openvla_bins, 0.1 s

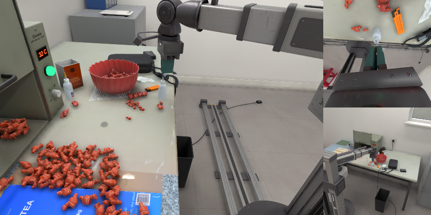R 18 -136 700, -5 84 55, -22 -54 81, 5. Camera 1148, 5 -84 -55

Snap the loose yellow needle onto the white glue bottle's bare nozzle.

128 128 127 128 128 128 12
